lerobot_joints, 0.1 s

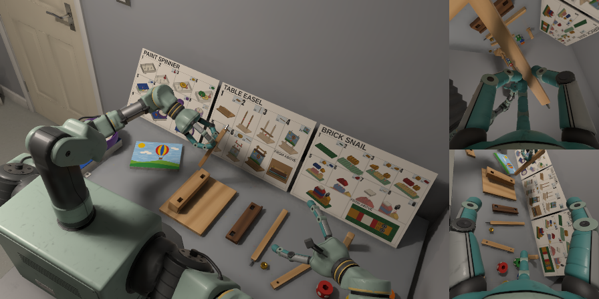R joints 42 113 -67 121 -9 40 142, 359 -383 329, 58 70 -41, 80 -56 19, 142, tips 0 -82 147, 71 41 147, -71 41 147. L joints 62 24 -49 67 -92 86 -2, 596 11 264, -4 -91 -42, 100 -6 2, 14, tips 0 22 147, 8 -8 143, -8 -8 143. Torso joints 439. Camera -224 -400 1129, 65 29 -70, 46 -88 7
{"right_j1.pos": 41.6, "right_j2.pos": 113.2, "right_j3.pos": -67.4, "right_j4.pos": 121.4, "right_j5.pos": -9.4, "right_j6.pos": 40.4, "right_j7.pos": 142.2, "right_grip.pos": 100, "right_thumb_x.pos": 0.0, "right_thumb_y.pos": -81.8, "right_thumb_z.pos": 146.7, "right_index_x.pos": 70.7, "right_index_y.pos": 40.7, "right_index_z.pos": 146.7, "right_middle_x.pos": -70.7, "right_middle_y.pos": 40.7, "right_middle_z.pos": 146.7, "left_j1.pos": 61.6, "left_j2.pos": 23.6, "left_j3.pos": -49.1, "left_j4.pos": 67.3, "left_j5.pos": -92.2, "left_j6.pos": 85.5, "left_j7.pos": -1.8, "left_grip.pos": 10, "left_thumb_x.pos": 0.0, "left_thumb_y.pos": 22.1, "left_thumb_z.pos": 147.1, "left_index_x.pos": 7.8, "left_index_y.pos": -7.9, "left_index_z.pos": 143.4, "left_middle_x.pos": -7.9, "left_middle_y.pos": -8.0, "left_middle_z.pos": 143.2, "t1.pos": 439.1}

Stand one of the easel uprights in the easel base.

{"right_j1.pos": 41.6, "right_j2.pos": 113.2, "right_j3.pos": -67.3, "right_j4.pos": 121.4, "right_j5.pos": -9.4, "right_j6.pos": 40.5, "right_j7.pos": 142.2, "right_grip.pos": 100, "right_thumb_x.pos": 0.0, "right_thumb_y.pos": -81.8, "right_thumb_z.pos": 146.7, "right_index_x.pos": 70.7, "right_index_y.pos": 40.7, "right_index_z.pos": 146.8, "right_middle_x.pos": -70.7, "right_middle_y.pos": 40.7, "right_middle_z.pos": 146.8, "left_j1.pos": 54.2, "left_j2.pos": 22.4, "left_j3.pos": -41.9, "left_j4.pos": 63.4, "left_j5.pos": -85.9, "left_j6.pos": 86.2, "left_j7.pos": -11.9, "left_grip.pos": 0, "left_thumb_x.pos": 0.0, "left_thumb_y.pos": -1.8, "left_thumb_z.pos": 135.1, "left_index_x.pos": 9.6, "left_index_y.pos": 7.1, "left_index_z.pos": 140.0, "left_middle_x.pos": -10.6, "left_middle_y.pos": 7.1, "left_middle_z.pos": 140.0, "t1.pos": 439.2}
